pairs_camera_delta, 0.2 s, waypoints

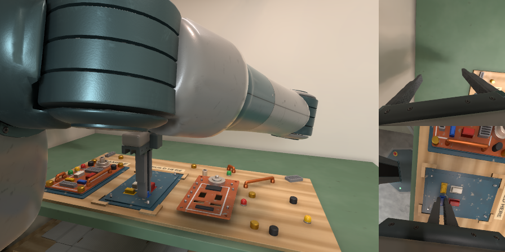R -118 170 649, -2 98 20, 29 -19 94, 10. L -480 -5 1033, -3 98 20, 100 4 -5, 128. Base. Camera 328, 3 -98 -20

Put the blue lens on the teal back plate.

R: position x=+0 y=+0 z=+0 rotation rx=+0.0 ry=-0.5 rz=-0.2 grip=+15 | L: position x=+1 y=+0 z=+0 | base forward=+0 left=+0 turn_left=+0.0
